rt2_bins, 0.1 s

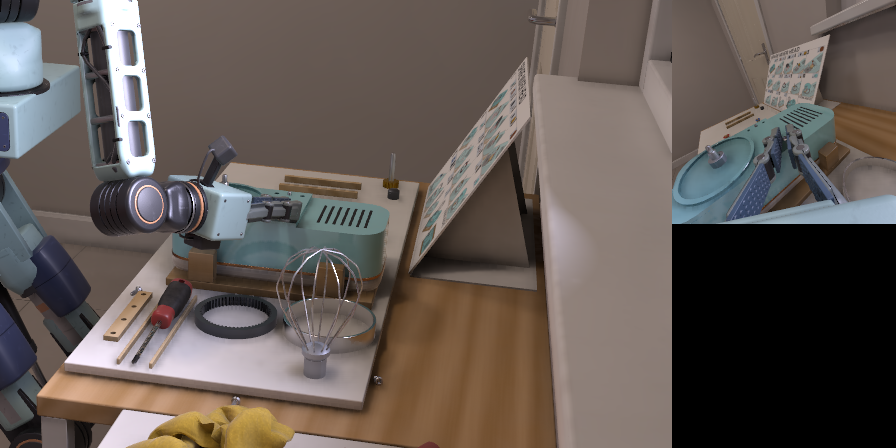R 489 -151 861, 52 82 -24, 84 -54 0, 9. Base. Camera 687 -1519 1366, -8 93 -35, 99 11 6

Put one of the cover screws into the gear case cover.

0 128 128 128 128 128 128 219 128 128 128
